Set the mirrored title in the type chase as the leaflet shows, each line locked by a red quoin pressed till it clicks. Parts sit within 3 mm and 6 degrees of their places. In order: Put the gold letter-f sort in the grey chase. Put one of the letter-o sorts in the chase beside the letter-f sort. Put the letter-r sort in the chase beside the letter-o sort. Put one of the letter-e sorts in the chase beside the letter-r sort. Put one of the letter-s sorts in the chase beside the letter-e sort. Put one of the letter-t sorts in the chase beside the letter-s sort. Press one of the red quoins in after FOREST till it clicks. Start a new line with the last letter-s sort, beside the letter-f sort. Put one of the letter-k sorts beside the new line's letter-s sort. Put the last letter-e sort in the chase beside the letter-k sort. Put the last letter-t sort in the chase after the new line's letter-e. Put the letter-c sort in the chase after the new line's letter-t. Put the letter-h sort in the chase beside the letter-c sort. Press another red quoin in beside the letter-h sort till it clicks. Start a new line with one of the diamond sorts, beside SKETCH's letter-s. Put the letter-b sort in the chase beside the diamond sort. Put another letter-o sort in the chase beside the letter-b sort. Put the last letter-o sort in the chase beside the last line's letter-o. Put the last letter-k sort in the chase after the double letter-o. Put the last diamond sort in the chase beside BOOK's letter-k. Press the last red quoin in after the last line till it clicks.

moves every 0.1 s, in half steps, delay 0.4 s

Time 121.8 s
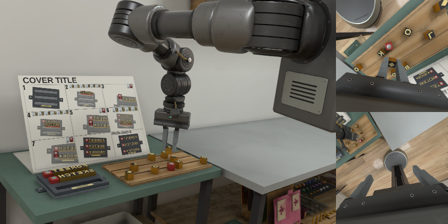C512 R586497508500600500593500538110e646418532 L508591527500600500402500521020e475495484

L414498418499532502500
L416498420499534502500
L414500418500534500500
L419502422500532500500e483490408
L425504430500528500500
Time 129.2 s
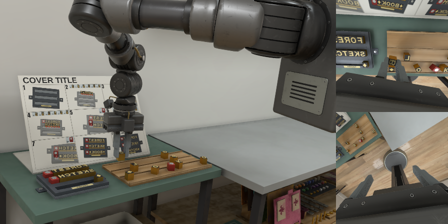C512 R586497508500600500593500538110e646418532 L474591504500600500588500548020e459489453

L464506444500588500500
L475514458500564500500e499512460
L485520474499540502500e501518477
L492526488499520502500e500516497
L497530497
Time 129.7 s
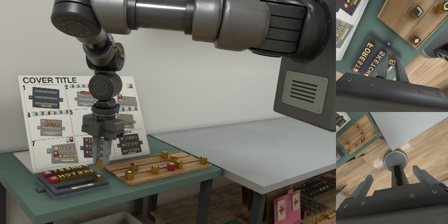C512 R586497508500600500593500538110e645418532 L462591486500600500590500456020e456490433

L500530500
L502524501
L503520503
L506514505
L505508504
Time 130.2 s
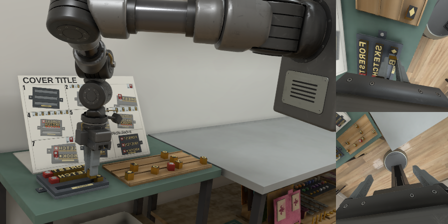C512 R586497508500600500593500538110e645418532 L457597478500600500564500423020e456493428

hold
hold
hold
L503500500500500500510
L503500500500500500509
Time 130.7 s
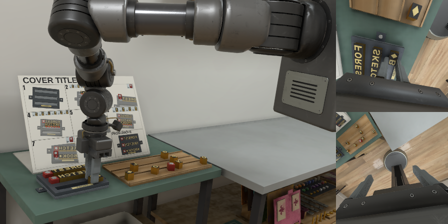C512 R586497508500600500593500538110e645418532 L458602479499600500564500424020e456495431

hold
hold
L500488500
L498470499
L506462505500498500500
L520466514500494500500
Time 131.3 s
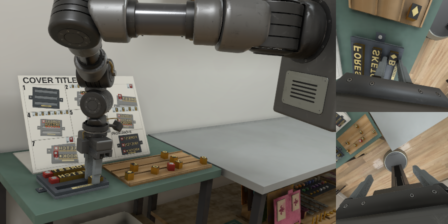C512 R586497508500600500593500538110e645418532 L458602479500600500564500424029e456495431

L544478531500484500500
L571486552500474500500
L591492566500466500500
L597496571498464499500e513500594
L597500571498464499500
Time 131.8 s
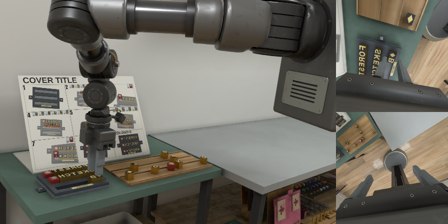C512 R586497508500600500593500538110e645418532 L461595481500600500567500426029e456493429

L599500569500464500500
L594502565500466500500
L584502559500470500500
L565506547500474500500
L544510531501482498500
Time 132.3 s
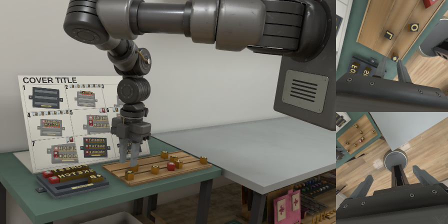C512 R586497508500600500593500538110e645417532 L481594495500600500584500445029e458493449

L524510515501490498500
L511506506
hold
hold
hold
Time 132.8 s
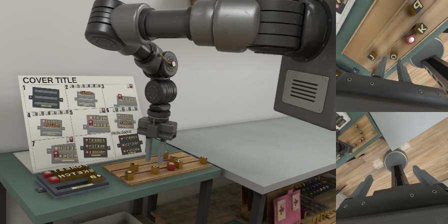C512 R586497509500600500593500538110e645417532 L500595509500600499595500468029e465497468

L500516500
L500530500e505514507
L500532500e505514507
L500520500500500500471
L500510500
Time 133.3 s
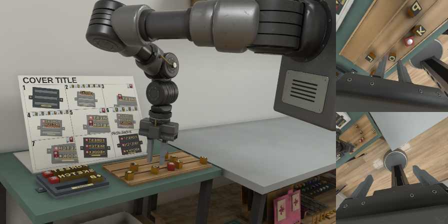C512 R586497508500600500593500538110e645417532 L501596510500600500595500468029e466498469

hold
hold
L500500500
L500488500
L500476500
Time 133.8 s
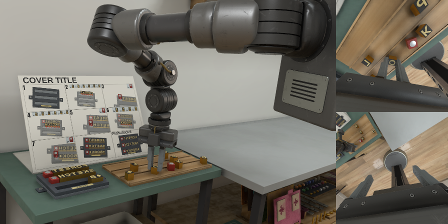C512 R586497508500600500593500538110e645417532 L500601510500600500595500469020e467501470

L500462500
L500458497
L486462488500506500500
L468474476500512500500
L435484453500522500500
L409490434499530502500
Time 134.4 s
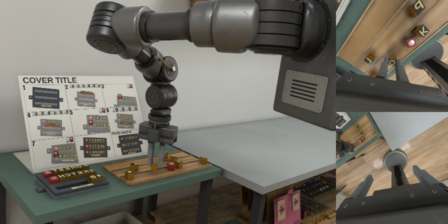C512 R586497508500600500593500538110e645417532 L500598510500600500595500469020e466498470

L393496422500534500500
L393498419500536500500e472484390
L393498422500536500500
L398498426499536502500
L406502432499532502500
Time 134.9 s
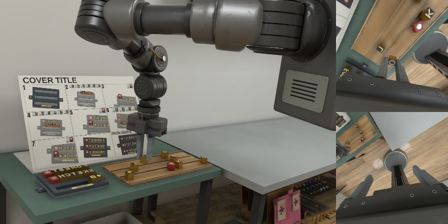C512 R586497509500600500593500538110e645417532 L489591501500600500590500456020e460494456

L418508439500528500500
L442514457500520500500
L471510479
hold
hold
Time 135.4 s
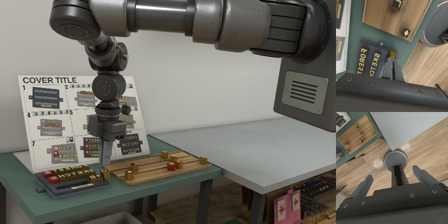C512 R586497508500600500593500538110e646418532 L463591482500600500572500431000e456491430

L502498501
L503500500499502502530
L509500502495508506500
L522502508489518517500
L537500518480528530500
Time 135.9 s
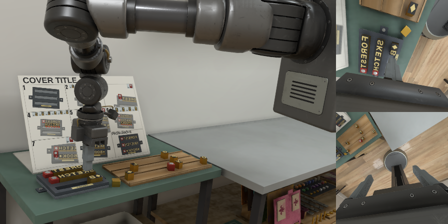C512 R586497508500600500593500538110e645418532 L455593476500600500566500425000e456492425

L550500524474538541500
L554498529474542546500
L554498529477542546500e546502676
L549496525483538543500e565492682
L537494521486530535500e577492661
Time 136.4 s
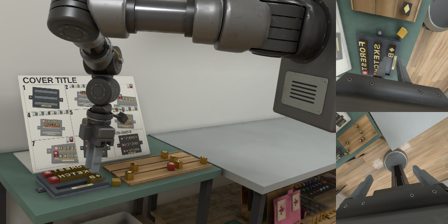C512 R585497508500600500593500538110e645418532 L459593478489599493557501418030e456492433

L527496515492522525500e565494616
L515498510496512515500e545500568
Le523500532
hold
L498500499500500500500
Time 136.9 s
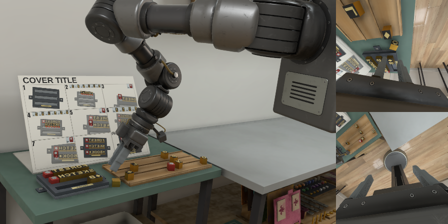C512 R586497508500600500593500538110e646418532 L471593484450586486527500404030e468492474

hold
L503500500
L503520500e507508511
L501546498500498500500e511528515
L498554499
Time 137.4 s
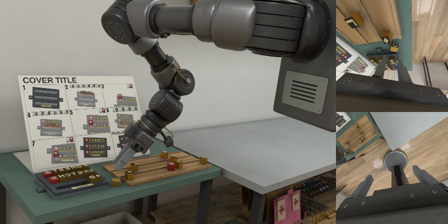C512 R586497508500600500593500538110e645418532 L473592486444582488521500402030e474492483

L500548500
L500532500
L503520500500500500470
L503510500
hold
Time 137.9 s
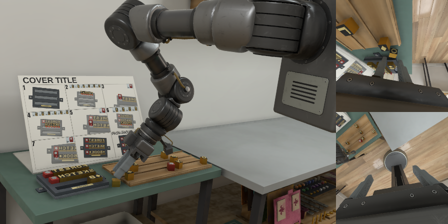C512 R586497508500600500593500538110e646418532 L473599486444582487522500402030e476496485

L500500500
hold
hold
hold
hold
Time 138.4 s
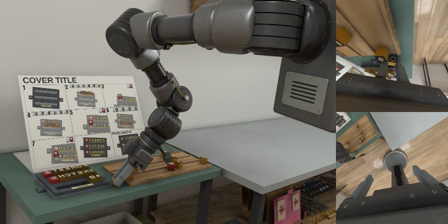C512 R586497508500600500593500538110e646418532 L473604486444582487522500402020e476501486

L500498500
L500480500
L500458500
L500442500
L501440498
L501460498501496493500
L501484498504494483500
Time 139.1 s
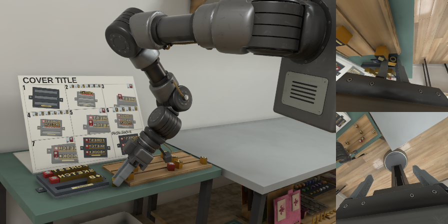C512 R586497508500600500593500538110e646418532 L473603485444582487522500402020e476500485

L501504496508490462500
L504508495516486443500e415488336
L505508497521482431500e417512296
L504504498525482430500e441522302
L503500500528482432500
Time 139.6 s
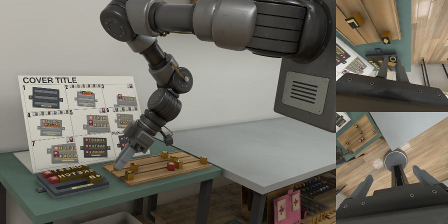C512 R586497508500600500593500538110e646418532 L474593485449585487524500403020e472490480

L505498504531482432500
L506496505531482432500
L503494505532482433500
L502492504533484439500
L500492503531484447500
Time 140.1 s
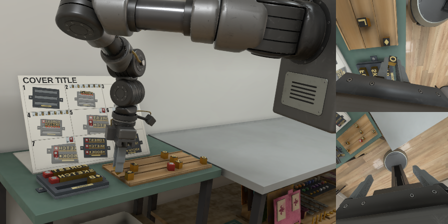C512 R585497508500600500593500538110e646418532 L475594485495600497536499407020e456491438

L499494502523488460500
L500498500516492474500
L500520500509496486500
L500546500
L500556500
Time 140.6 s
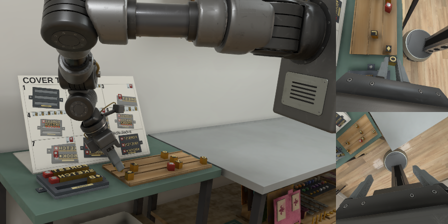C512 R586497508500600500593500538110e646418532 L476593486549582528550500414020e456496417

L500550500
L501532498
L503518500499500502510
L501506498500500500509
hold
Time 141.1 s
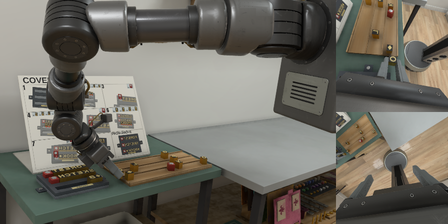C512 R586497508500600500593500538110e646418532 L475599486558573536553500415020e457501419

L500500500
L500498500
L498482499
L495462496
L493444496
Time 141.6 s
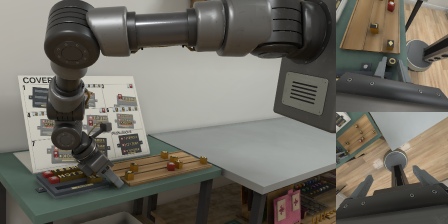C512 R586497508500600500593500538110e646418532 L476604486558573536553500415029e457504421

L491438495500500503500
L494456498496500507500
L500484500491500514500
L506506502480500527500e497480516
L506512505473500542500
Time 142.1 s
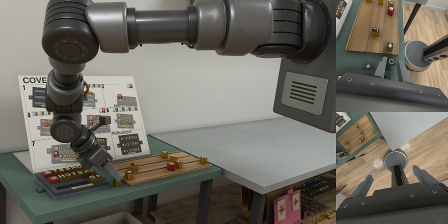C512 R586497508500600500593500538110e646418532 L475598485558573536553500415029e457500418

L508512506468502551500
L507510504465502554500
L505506504468500551500
L503504503473500545500
L503504503479500535500
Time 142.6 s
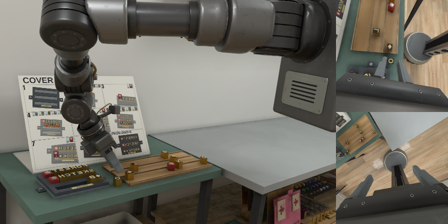C512 R585497508500600500593500538110e645417532 L474594485543586527554500416029e456495417

L502502501486500523500
L502502501493500512500
hold
hold
hold
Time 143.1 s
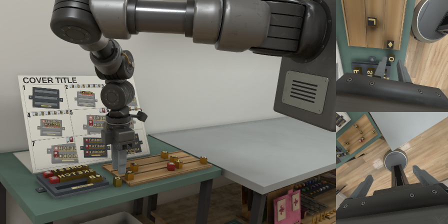C512 R586497508500600500593500538110e645418532 L476596486505600503553500415029e456493435

hold
L495522496
L492544494
L492544494
L497526497500498500471
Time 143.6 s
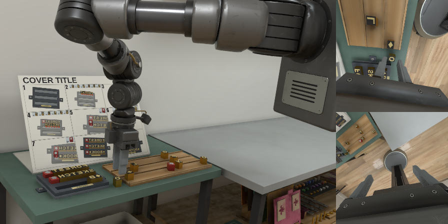C512 R586497508500600500593500538110e645418532 L476596486500600500553500415029e456493439

L500510500
hold
hold
hold
hold
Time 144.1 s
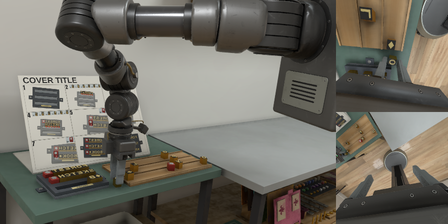C512 R586497508500600500593500538110e645418532 L474603485500600500554500416021e457496440

L500498500
L500486500
L500472500
L502454501e496470489
L495446496
L455456479500492500500
L412476458500484500500
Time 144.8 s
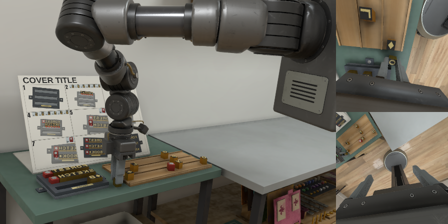C512 R586497508500600500593500538110e645418532 L474603485500600500554500416020e457496440

L396498450500480500500
L409510456500484500500
L448518475499490502500
L481518492
hold
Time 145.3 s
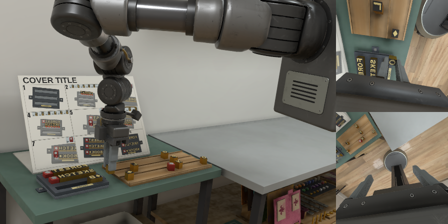C512 R586497509500600500593500538110e645418532 L466593482500600500558500419020e456491431

hold
hold
hold
hold
L502506501
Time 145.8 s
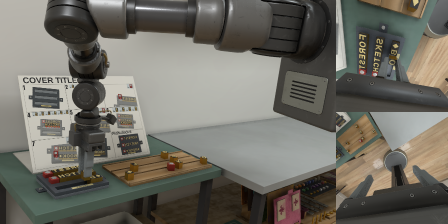C512 R586497508500600500593500538110e645418532 L454596476500600500565500424020e456493425

L502512501
L501518498
L501520498
L503520503
L506516505
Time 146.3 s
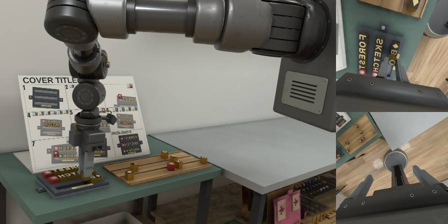C512 R586497508500600500593500538110e645418532 L454597476500600500565500424020e456493425

L506510505
L503502503
hold
hold
L502502501501500498510
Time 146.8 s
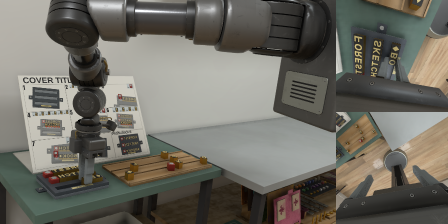C512 R586497508500600500593500538110e645418532 L455601476500600500565500424020e456495428

L502502501500500500509
hold
hold
L501496498
L500480497
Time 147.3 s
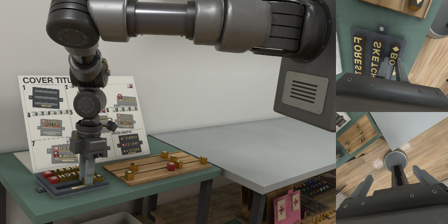C512 R586497508500600500593500538110e645418532 L455601476500600500565500424020e456495428

L500464500
L514462512501502498500
L534472525500504500500
L563482547500508500500
L587490567500510500500
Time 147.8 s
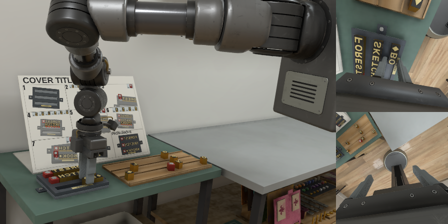C512 R586497508500600500593500538110e645418532 L455599476499600500565500424029e456494427

L602496577498512499500
L604498581498512499500e516500609
L602500580500512500500e523498613
L604500579500512500500
L604500579500512500500
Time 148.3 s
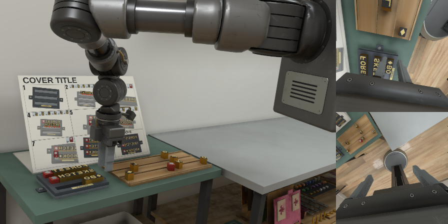C512 R586497508500600500593500538110e645418532 L468594487500600500560500420029e456493434

L604498579500512500500
L604500579500512500500
L604500579501512498500
L604500579501512498500e570504603
L602498577500512500500
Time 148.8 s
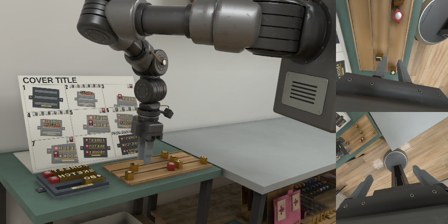C512 R586497508500600500593500538110e646418532 L494594507499600500551500414029e462493462

L602500577500512500500
L602500577500512500500
L595502571501512498500
L581504562501510498500
L557508545
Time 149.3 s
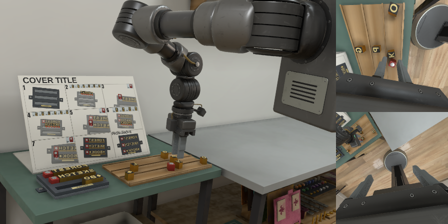C512 R586497508500600500593500538110e645418532 L520594527500600499542500409029e479495489

L537510528502504501500
L517508511
hold
hold
hold
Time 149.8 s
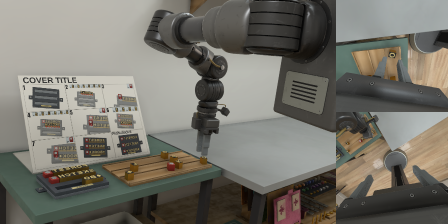C512 R586497508500600500593500538110e645418532 L540595542500600500535500406029e498498506

L498516499
L498530499
L500532497
L500520500
L500510500
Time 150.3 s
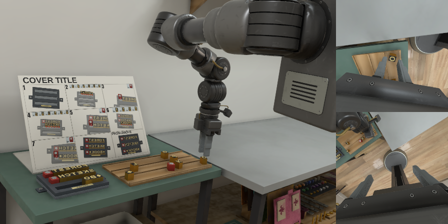C512 R586497508500600500593500538110e645418532 L541596543500600500534500406029e501498508

hold
hold
L500500500500502500471
hold
hold
